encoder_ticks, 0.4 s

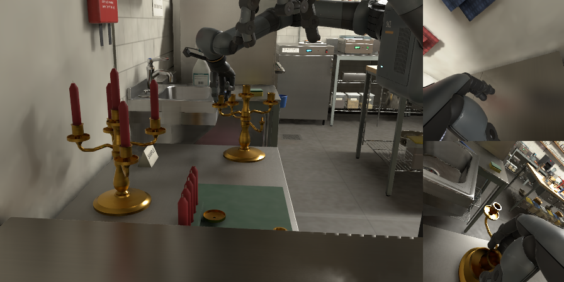R joints 85 58 -92 91 88 -106 163, 588 -294 1027, 0 2 -100, -42 -91 -2, 38, tips 16 19 123, 26 74 125, 6 74 124, -13 40 66. L joints 16 67 26 120 52 -116 45, 461 489 1264, 0 0 -100, -81 -58 0, 96, tips 17 13 122, 29 -106 123, 6 -107 125, -13 -40 68. Torso joints 727. Base. Camera 510 1035 1280, 8 -95 -30, -100 -8 1
3016,2702,1003,3079,3044,837,3906,38,16,19,123,26,74,125,6,74,124,-13,40,66,2236,2812,2339,3417,2638,731,2565,96,17,13,122,29,-106,123,6,-107,125,-13,-40,68,727,0,0,2048

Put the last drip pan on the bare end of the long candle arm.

3076,2752,955,3116,3038,863,3817,38,16,19,123,26,74,125,6,74,124,-13,41,66,2274,2938,2218,3442,2710,736,2793,81,17,2,123,28,-94,125,6,-94,125,-13,-40,68,725,0,0,2048
